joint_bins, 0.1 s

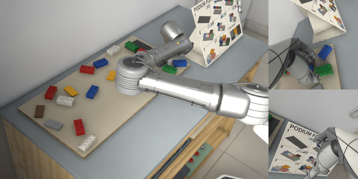R joints 83 60 -40 101 -109 100 -128, 610 -177 299, 0 0 -100, 100 0 0, 104, tips 9 -10 133, 25 112 135, 7 113 135, -11 113 131. L joints 73 62 -73 122 65 -53 38, 616 107 82, 1 0 -100, -69 72 0, 46, tips 13 -19 134, 25 -82 136, 7 -81 135, -11 -44 72. Torso joints 576. Base. Camera -295 985 979, 60 -45 -66, -54 -84 9

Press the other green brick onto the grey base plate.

128 128 128 128 128 128 128 255 128 128 128 128 128 128 128 128 128 128 128 128 128 127 127 124 143 134 100 106 128 129 128 128 128 128 128 128 128 128 129 128 128 128 128 128
